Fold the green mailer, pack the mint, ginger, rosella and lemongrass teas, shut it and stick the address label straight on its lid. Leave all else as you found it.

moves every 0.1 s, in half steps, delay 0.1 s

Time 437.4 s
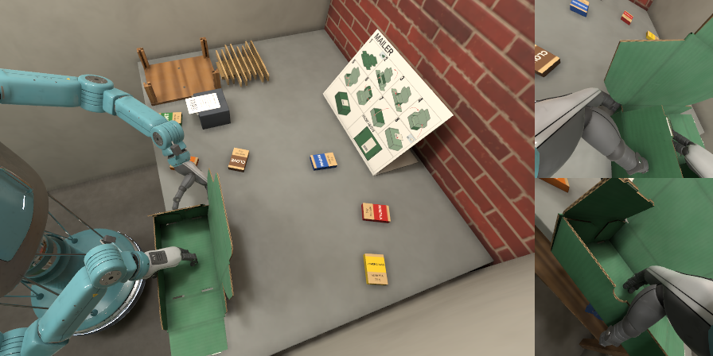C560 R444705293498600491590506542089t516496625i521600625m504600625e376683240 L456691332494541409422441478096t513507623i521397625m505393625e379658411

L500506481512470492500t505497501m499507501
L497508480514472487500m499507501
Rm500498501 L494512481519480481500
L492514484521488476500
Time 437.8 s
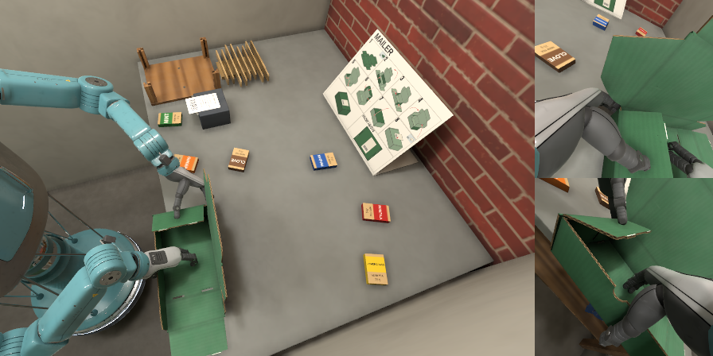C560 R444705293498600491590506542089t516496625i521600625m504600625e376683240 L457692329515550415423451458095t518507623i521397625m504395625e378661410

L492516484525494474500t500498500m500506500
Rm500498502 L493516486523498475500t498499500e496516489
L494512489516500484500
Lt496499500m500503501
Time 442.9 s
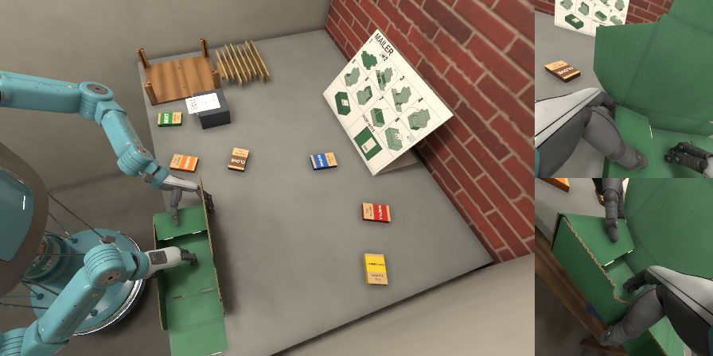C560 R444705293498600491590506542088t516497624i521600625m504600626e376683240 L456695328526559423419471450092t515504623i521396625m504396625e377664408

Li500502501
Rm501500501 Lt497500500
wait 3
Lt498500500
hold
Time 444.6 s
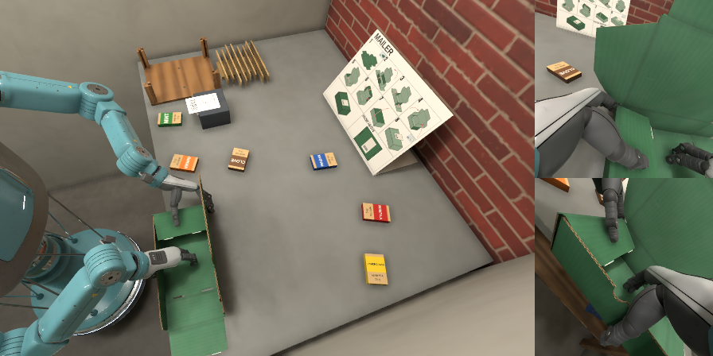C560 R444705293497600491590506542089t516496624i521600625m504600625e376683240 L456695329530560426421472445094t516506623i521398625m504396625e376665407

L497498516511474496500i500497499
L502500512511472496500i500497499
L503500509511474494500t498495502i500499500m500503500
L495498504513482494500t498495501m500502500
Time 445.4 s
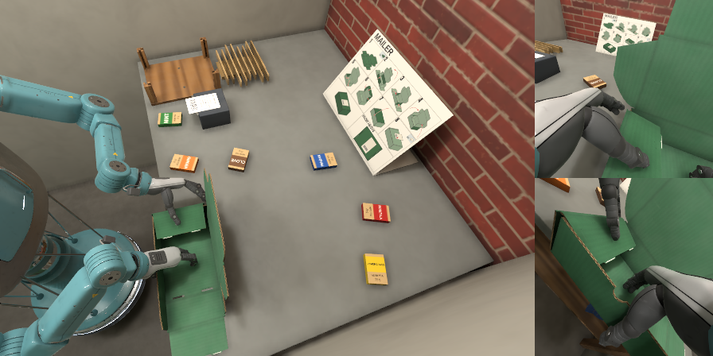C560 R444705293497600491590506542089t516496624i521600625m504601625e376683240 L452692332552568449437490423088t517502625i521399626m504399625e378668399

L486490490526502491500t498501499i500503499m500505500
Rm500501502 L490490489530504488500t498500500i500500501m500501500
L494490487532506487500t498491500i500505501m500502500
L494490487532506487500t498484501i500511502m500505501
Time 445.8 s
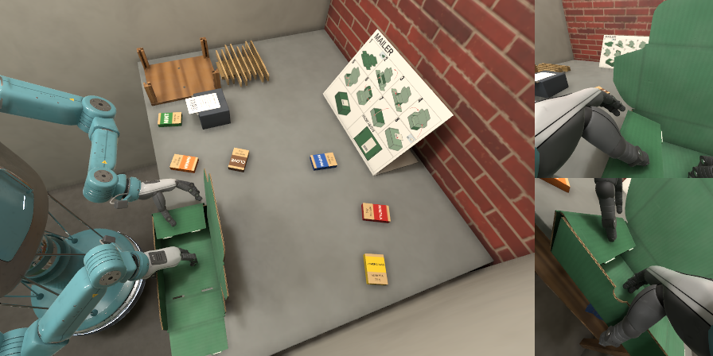C560 R444705293497600491590506542089t516496624i521600625m504600625e376683240 L450689330557573462437509423085t518501625i521400626m504402625e380667396

L495490487530508488500t498484500i500512501m500506500e517484488
L498494488521520493500t498479499i500510499m500507500
L502500489513532500500i500506498m500506499
L504504488508538506500t499487498i500508497m500508500
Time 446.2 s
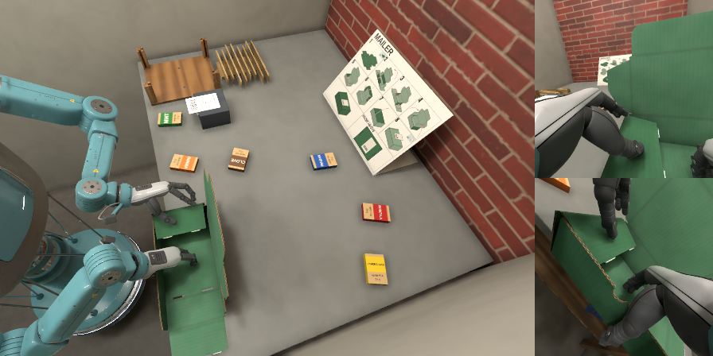C560 R444705293498600491590506542089t516496624i521600625m504600625e376683240 L448687328559575469430526433053t518482625i521418629m504409625e382664397

L506504487508540506500t497521499i500490497m500499500
L506504485506540506500t496528498e503472539
L503506484505538509500t496518499i500500499m500507500e505468534
L506508487504532518500t496513498i500502500m500504500
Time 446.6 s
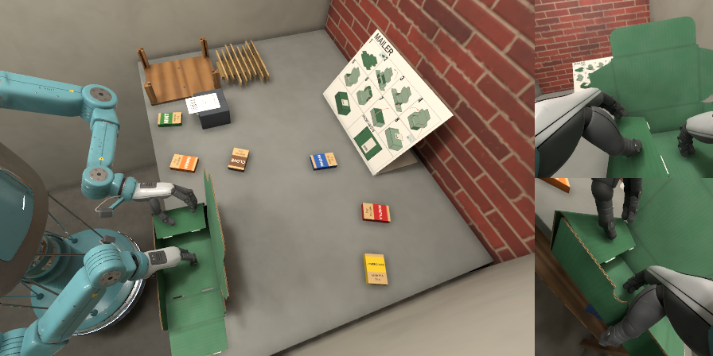C560 R444705293498600491590506542089t516496624i521600625m504600625e376683240 L448687325545579458414526457068t517494624i521412625m504410625e383658404

L509512490502526525500t495510498i500499500m500500499
L510514492500520532500m500496500
L507514496500518536500t495509499i500495500m500495500
Rm500501501 L503506497500518536500t496505499i500496500
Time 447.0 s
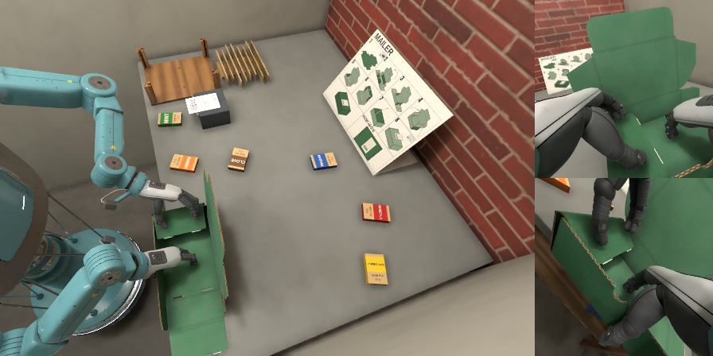C560 R444705293498600491590506542089t516496624i521600625m504600625e376683240 L449689322522585453404509473075t515502623i521413625m504412625e386652406

L500500500499520534500t500497501m499497500
L501494502499520534500t502493502
L504494505499520534500t503493502i500502500m499502501
L504498505503524527500t502495501i501500500m499500501
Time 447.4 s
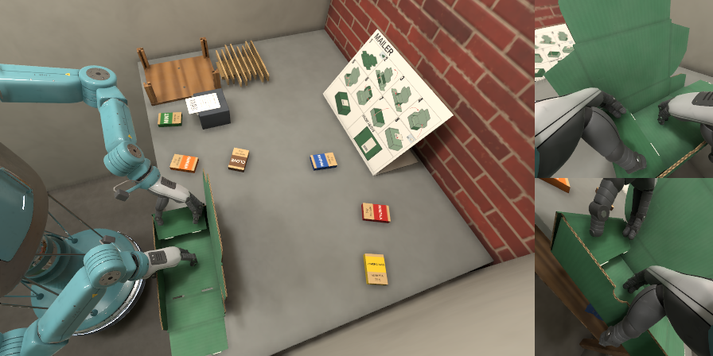C560 R444705293498600491590506542089t516496624i521600625m504600625e376683240 L448688322494587452402486487077t514501624i521410625m505407625e389645406

L501502504505528515500t501492501i500504500m499503500e513474494
L499504504506532506500t501484500i500510500m500507499
L498504505509536501500t501476499i499516500m500510500
L496506506511538501500t501481498m500510499
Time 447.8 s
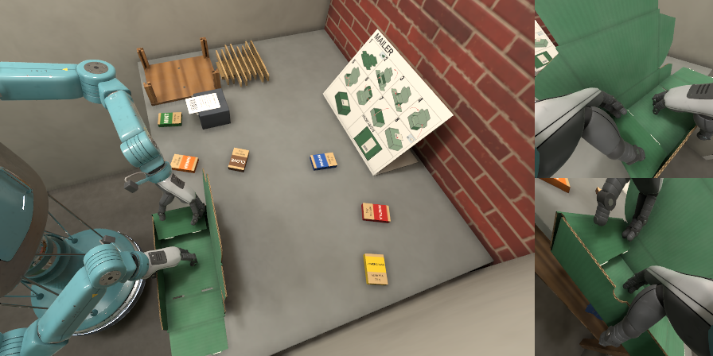C560 R444705293498600491590506542089t516496624i521600625m504600625e376683240 L447688324476588458403477507059t516488625i521417626m505411625e391641405

Rm501502501 L498504505511538501500t499511500i500492500m499499501
L499504504510536499500
Rt501501500 L499504504510536499500m498494501
L499506504510538499500
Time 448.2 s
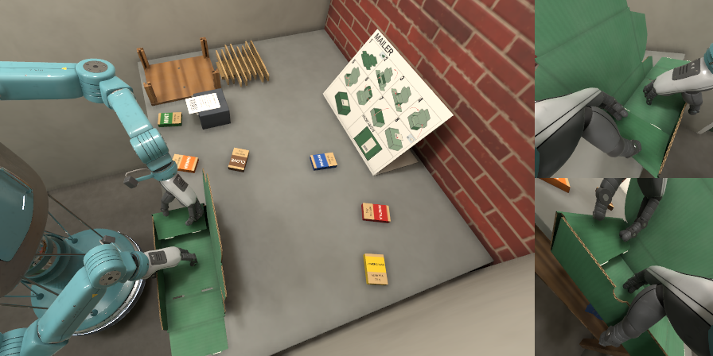C560 R444705293497600491590506542089t516496624i521600625m504601625e376683240 L446688325468591473408477531062t515491625i521414626m505414625e393639402

L501506504510538499500t500501500m499499501
Rm500501501 L501508502508536493500t501495500i500502500m500502500
L500510500507534489500t501489500i500506500m500505500
L499512503506534487500t501484499i500510500m500506500
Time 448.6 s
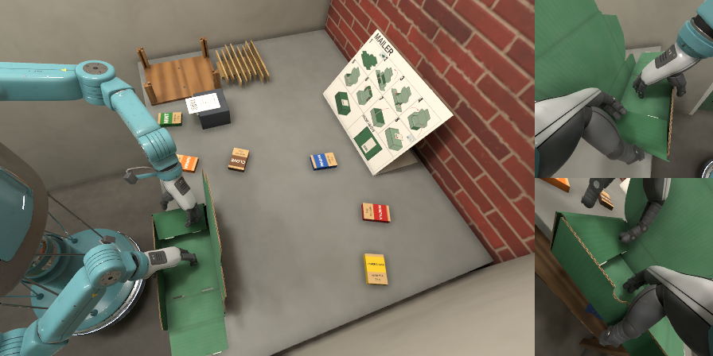C560 R444705293497600491590506542088t516497624i521600625m504601625e376683240 L445689326466593487418478553064t515492625i521413626m504413625e394638400

L497514503507536485500t500503500i500499500m500500501
L497514503507536485500
L497514503507534485500t499507500i500497500m500501500
Rt500501500 L499516503503534484500e498502505
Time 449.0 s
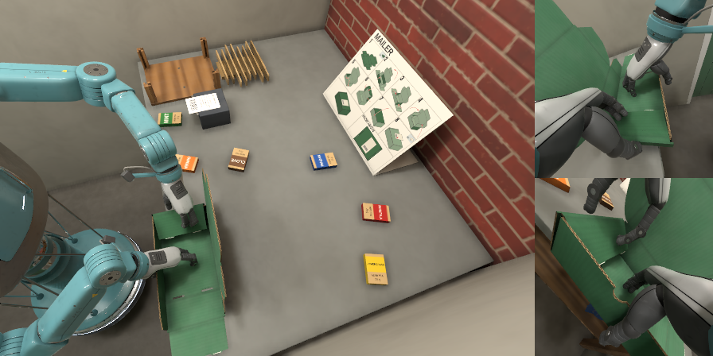C560 R444705293497600491590506542088t516497624i521600625m504601625e376683240 L445691327475597499432483571061t515490625i521415626m504415625e394639400

L499520503500532483500m500503500
L501524504495532480500t500496500i500504500m500504500
L501526502495532479500i500502500m500501500
L501526502494530481500t501489499i500507500m500503500
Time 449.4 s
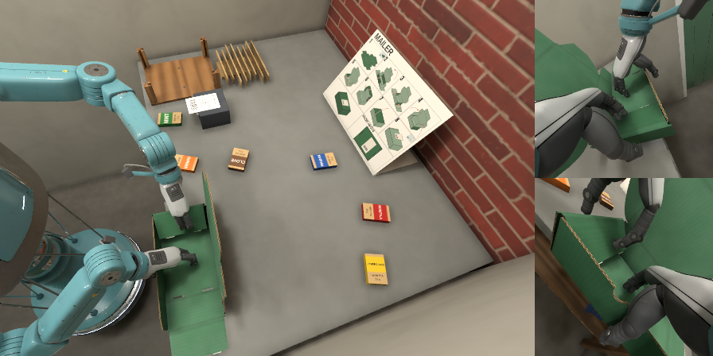C560 R444705293497600491590506542088t516497624i521600625m504601625e376683240 L445694328489599502449493586056t515489625i521417626m504417625e392642402

L503524501494528483500t501495499i500502499m500501500
L506526504497524491500
L510524503501520496500t500501500i500499500
Rt499500500 L509524501502518499500
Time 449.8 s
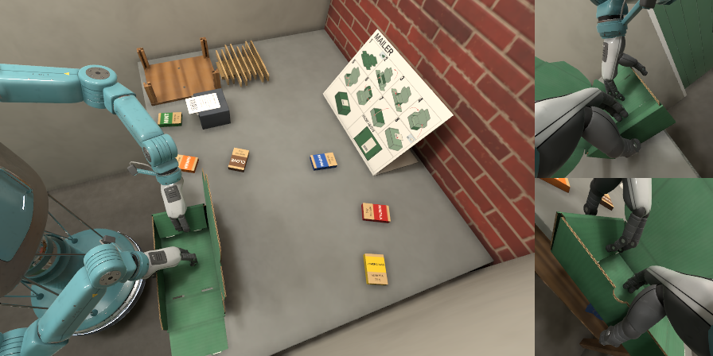C560 R444705293497600491590506542088t516497624i521600625m504601625e376683240 L446698328500600499466500594048t516482624i521420625m504418625e391645402

L507522502501516502500t500496500i500504500m500505500
L503520503503510501500i500505500
L503516503507504502500t500496500i500505500
L503514501507500502500t500496500i500505500m500504500
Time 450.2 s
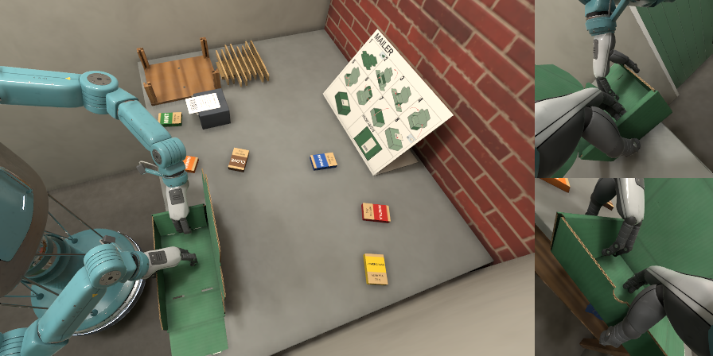C560 R444705293497600491590506542088t516497624i521600625m504601625e376683240 L447702328500600501475499597043t516480624i521422625m504422625e391646399

L503512501507500502500
L503510501t500497500i500504500m500504500
Lt500497500i500504500m500503500
Lt500497500i500504500m500503500
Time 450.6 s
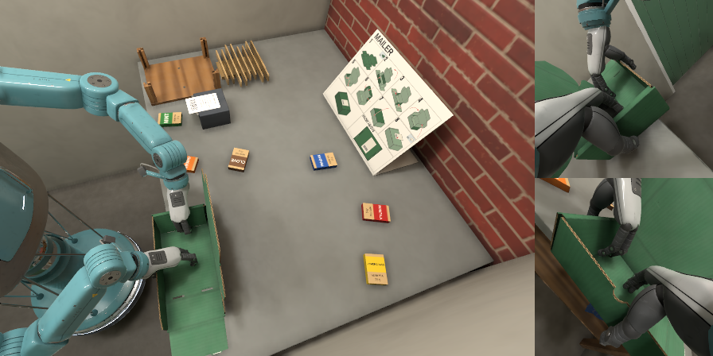C560 R444705293497600491590506542088t516497624i521600625m504601625e376683240 L447704329499600505475495597035t516476624i521426625m504426625e392646398

Lt500497500i500504500m500503500
Rt500500501 Lt500497499i500505499m500503500
Rm500501502 Lt500496499m500504500
Lt500496499i500505499
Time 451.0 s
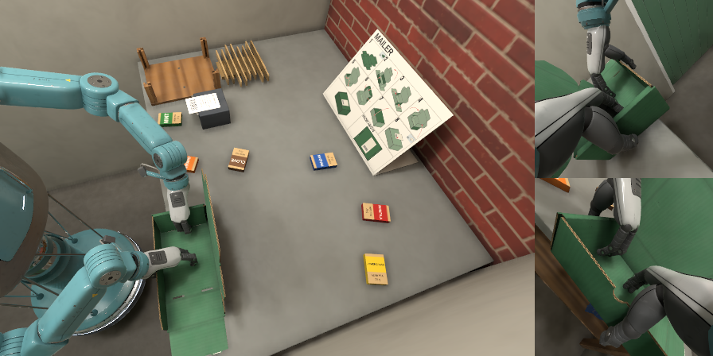C560 R444705293497600491590506542089t515496624i521600625m504601625e376683240 L447704329499600505475495597030t516473624i521429625m504428625e392646398

Rt501502500 Lt500495499m500503499
Lt500494499i500505499m500503499
Lt500493499i500505499m500503499
Lt500492498i500506499m500503499
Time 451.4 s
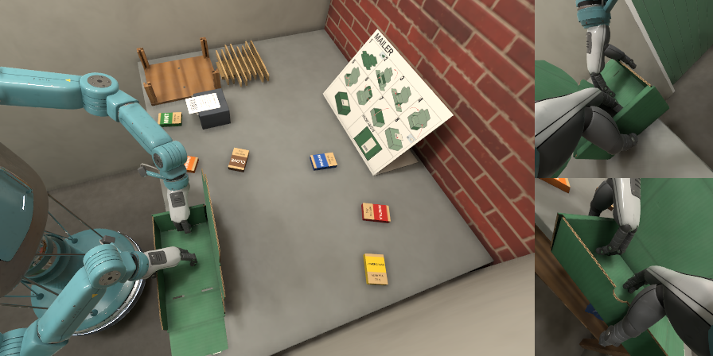C560 R444705293498600491590506542088t516497625i521600625m504600626e376683240 L447704329499600505475495597025t516471623i521431625m504431625e392646398

L502502499t500491498i500506499m500504499
Rm500502501 L501502502t500490498i500506499
L501502504t500489497i499506499m500503500
L499502504494500500500t501488497i499507499m500503500
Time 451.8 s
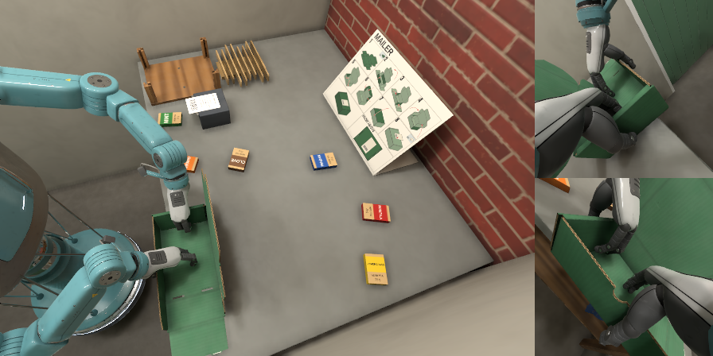C560 R444705293498600491590506542088t516497624i521600625m504600626e376683240 L447704329499600505475495597020t516469623i521434625m504433624e392646398

L499500504489500498500t501488496i499509498m500505499
L500500506486500496500t501487496i500510497m500506498
L502498506486500496500t502486496i500511497m500507498
L500496506486500496500t501486496i500512497
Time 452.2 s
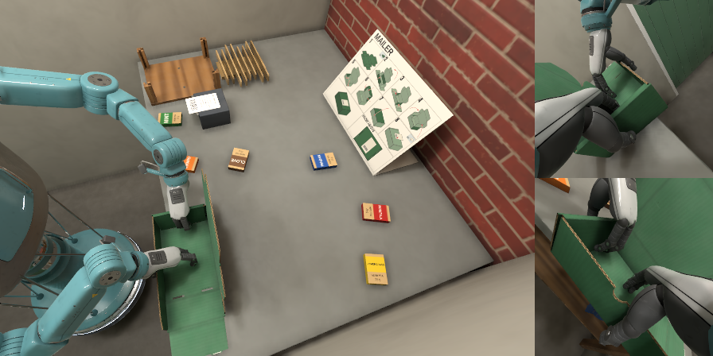C560 R444705293498600491590506542088t516497624i521600625m504600625e376683240 L446704330501600497475503597017t516466623i521435625m504434625e389649402

L502496506486500496500t502486495i500512496m501507498
L501496504486500496500t502485495i500512496m501507498
L501494504487500498500t502484494i499512496e491504516
Lt502483494i499512496m500506498
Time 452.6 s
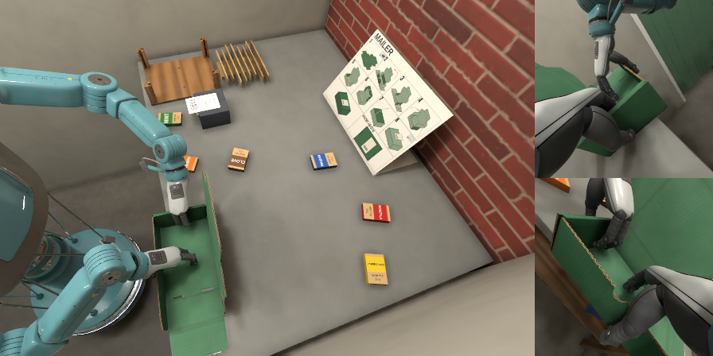C560 R444705293498600491590506542088t516497624i521600625m504600625e376683240 L446704331503599487475513596010t516464623i521439624m505438624e386652405

Lt502482493i499512496m500506498
Rm500502500 Lt502482493i500512496m500506498
Lt503480492i500512496m500506498
Lt503479491i499512496
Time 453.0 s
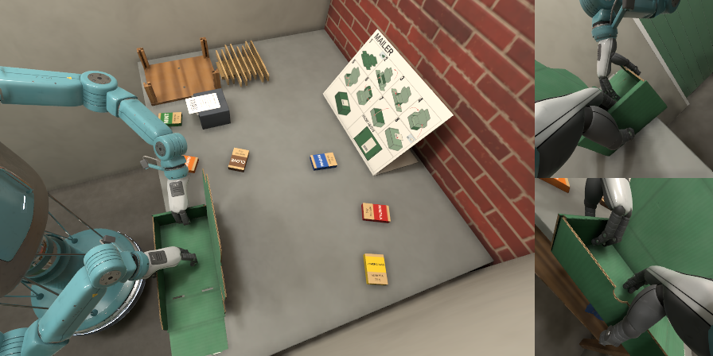C560 R444705293497600491590506542088t516497624i521600625m504601625e376683240 L446703331503599485475515596004t516462623i521443624m505442623e386651406

R494518508 L497496510t503477490i499513495m500506498
R489518523 L491496524
R483518537 L488498538i500514494m500507497
R481518543i501500501m501501502 L486498545t503477490i499515494m500508497
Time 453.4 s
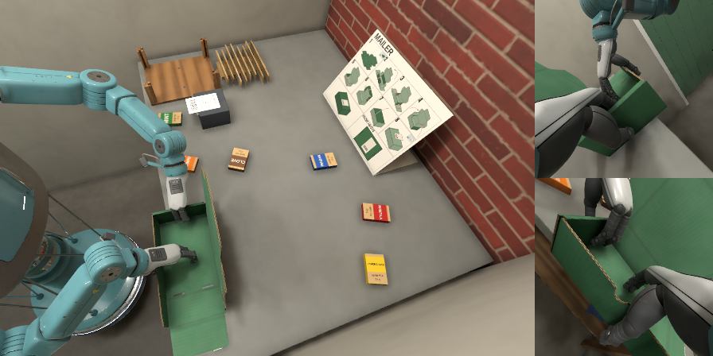C560 R443705297497600491591506542089t516497624i520601625m503602624e376684243 L445703335503599485475515596004t516461623i521442624m504442624e384652409

R481518543e509498526 L486498545
R481518543t499498501e514492516 L485492543500500500500
R483518531t499496500m502499502e516492509 L490494531
Ri501499500m502498502 L497496516
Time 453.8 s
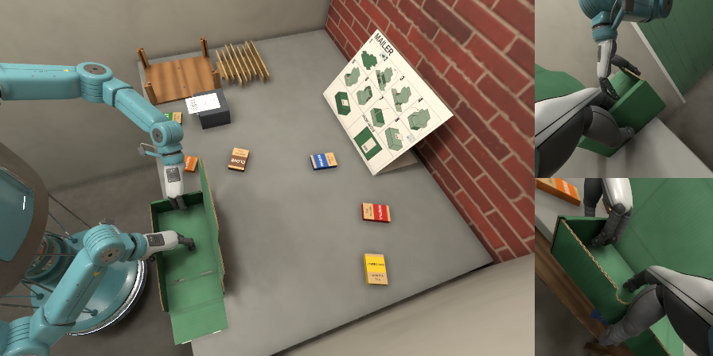C560 R440705306497600491591506542094t515494625i521602626m503604625e378683246 L442703344504599485475516596004t516461623i520442624m504442624e380651416

R494520502i501500500m501498501
Rt500507502i500497501m501496501
Rt500512502i499494502m501494501
Rt500512502i499493502 B500502500
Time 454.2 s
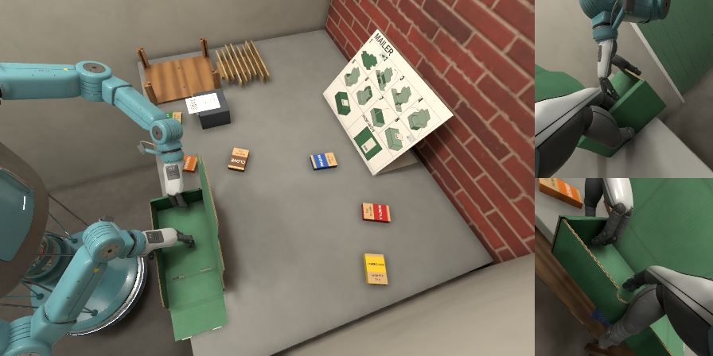C560 R440705306498600491591506542089t515498626i521600626m503604625e378683246 L442703344503599485475515596004t516461623i520442624m504442624e380651416

B496510500
L501496502 B491524500
B486537500
Rt500501500i500497501 B485541500
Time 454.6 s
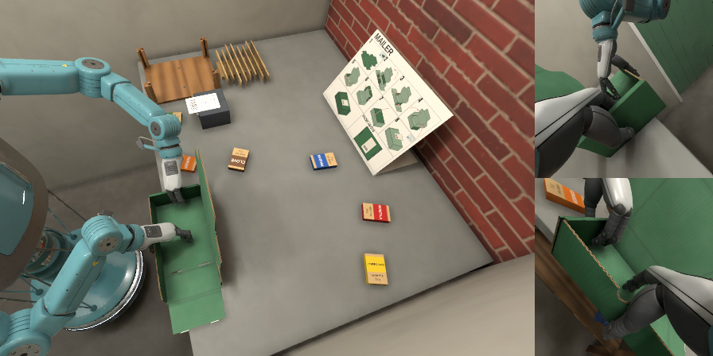C560 R435705315498600491591506542082t515504626i521598627m503604625e374683255 L437703352503599485475515596004t516461623i520442624m504442624e376651425

B488535500
Rt500499500 B493520500
Ri500498500
Rt500499500m501495501
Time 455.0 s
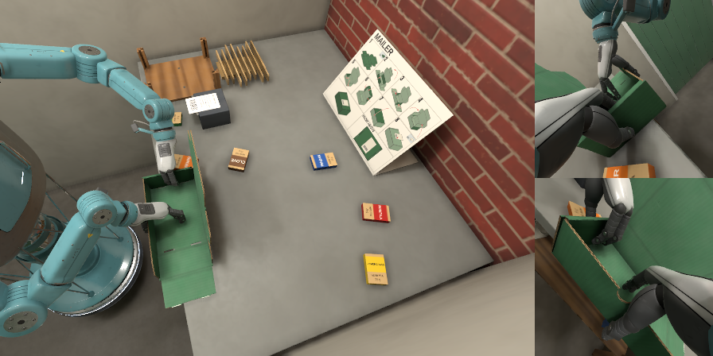C560 R430705325498600491590506542083t515502626i521598627m503604625e369683265 L433703363503599485475516596004t516461623i520442624m504442624e371651435

hold
Rt500501500
hold
hold
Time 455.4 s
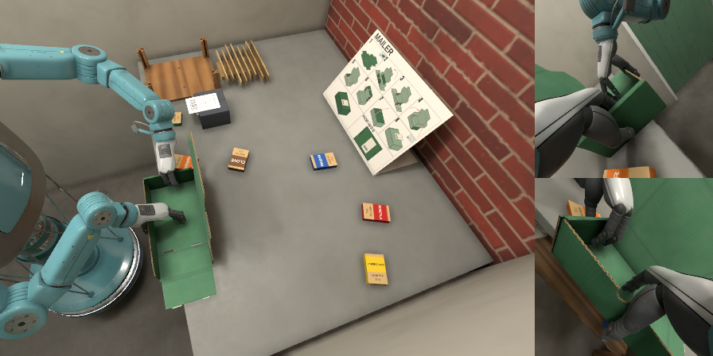C560 R431705324498600491590506542083t515502626i521596627m503603625e370683265 L433703362503599485475515596004t516461623i520442624m504442624e371651434

R502500499500500500500 L501500497503498501500t501488495i500508497m500504498
Rt501500500m501496501 L501498496504496501500t500499500i500500501m500501500
Rt500499500 L501498496507496502500t500501500i500499500m500499500
Ri500504499 L499494498507494502500
Rt500498500 L501470496510496503500t500500499i500499499m500499499
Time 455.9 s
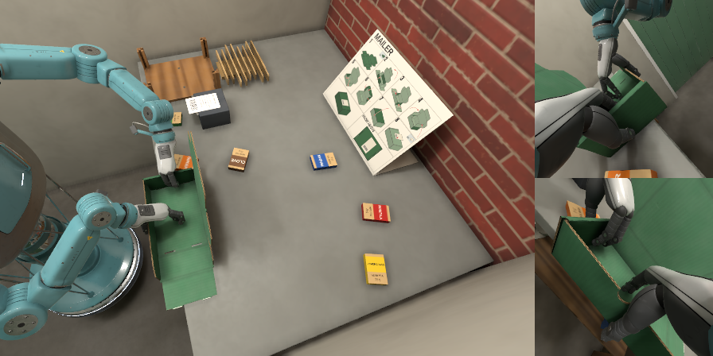C560 R431705324499600492591505542080t515501626i520594628m504600625e369683264 L433702361503599489473512596007t516464624i521441625m504441625e372650434

L499440498512498504500t500498500i500500499
L496420506515500506500t500505500i500494500m500495500
Rt500501500 L491422518515500506500t500511500i500490501m500491501
R500502500t500503500i501501500 L491462522510500503500t500511500i500490501m500491501
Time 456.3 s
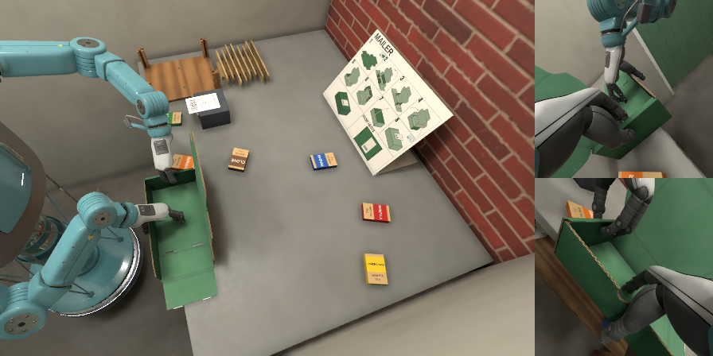C560 R431705324498600491590506542083t515499626i520595627m504600625e369683265 L432689362500600497471502596013t515466624i521437624m504438624e375641435

Rm500499500 L493510517t500507501i500495501m500495501
L497538510i501500500m500499500
Rt500499500i500501499 L499538504
Rt500498499i500502499m500501500 L498536505
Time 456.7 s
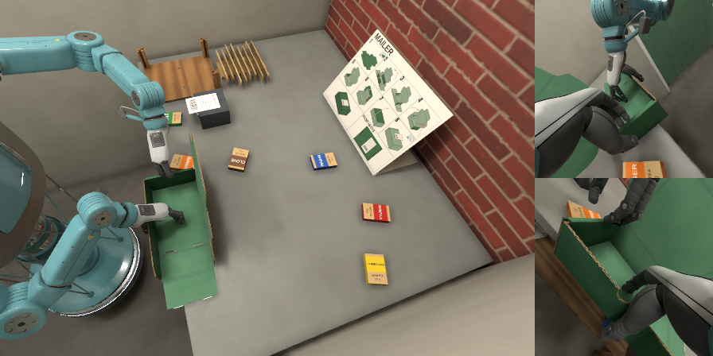C560 R431705324498600491590506542081t515502626i521596627m504599625e369683264 L431689365500600499471501596028t515475625i521431625m504433623e374642436

Rt500495499 L498532507i500501500m500498503
Ri500504499 Lm500498504
Rt500493499i500507498m500501500
Ri501508497m500501500 Lm500497505
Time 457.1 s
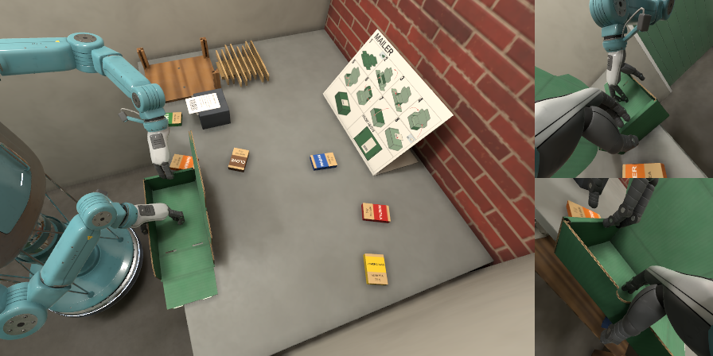C560 R431705324498600491590506542085t515498625i521596627m504600625e369683264 L432689364501600498472502596027t515475625i521432625m504434622e374642436

Ri501508497m500501500 Lm500496505
Ri501507496 Lm500495506
Ri500507496m500501500 L503502501500500500500i499500500m500494506
Ri500502498 Lm500493507
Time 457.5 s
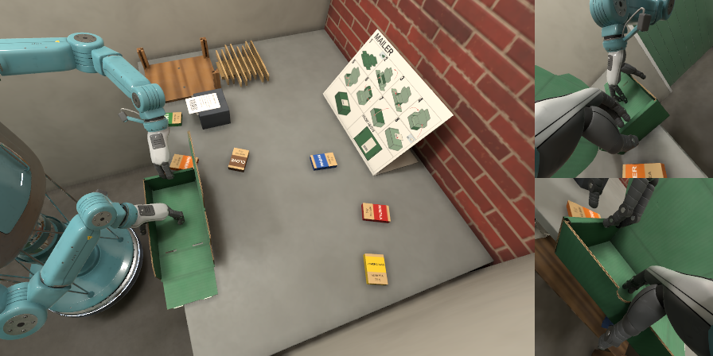C560 R431705324498600491590506542093t515493624i521602625m504600625e369683265 L432689364502600498472502596027t515475625i521432625m504434623e374642437

Ri500499501m500502500
Ri500497502 Lm500501499
Ri500497502m501502500 Li501500500m500504496
hold
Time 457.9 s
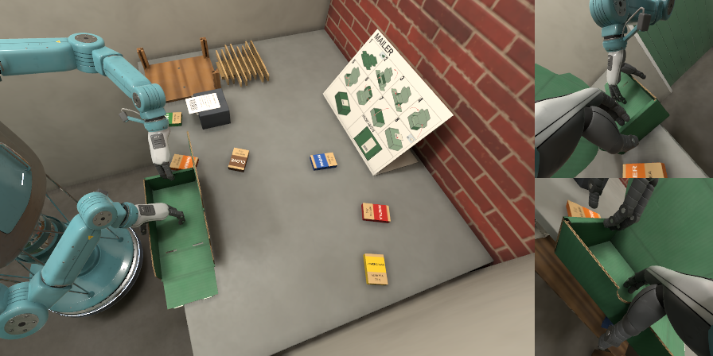C560 R431705324498600491590506542093t515493624i521602625m504600625e369683265 L432689364502600498471502596030t515475625i520431625m504429628e374642436

R498508501499500504500 L497508503501500502500
R494516500496500508500i500499500 L492518509503500503500
R491518499495500510500m500501500 L492520509
R494518500496500508500 L496516508503500503500i500502500
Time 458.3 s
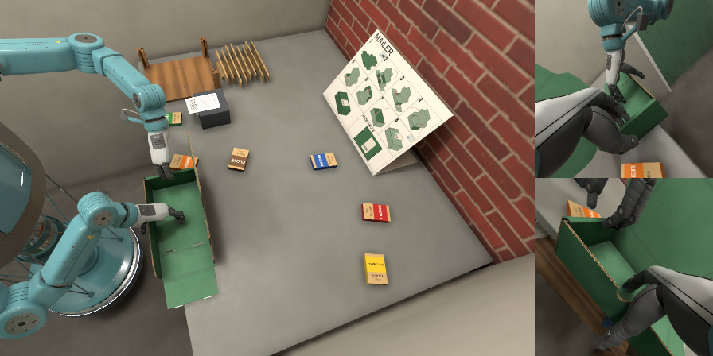C560 R430705324497600491590507542094t515493624i521601625m504602624e370683265 L431691365501600499472501596031t515475625i522429626m504429626e373643436

Ri500498500 L498510507i500504500m500504500
Rm500498501 Li499505499m500505499
Rm501498502 Li499506499
R495518498i500497501 L500500506i499506499m500506498
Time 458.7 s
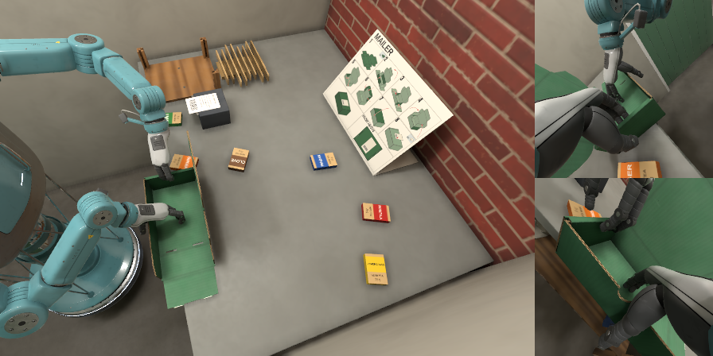C560 R430705324497600491591507542094t515493624i521602625m504602624e370683265 L431692365500600499472501596031t515475625i521429626m504429626e373643436

Rm501497502 L501476508i500507499m500506498
L501466508m500507498
L501496508i500507499
Rm500496502 L501530502i500501500m500503500
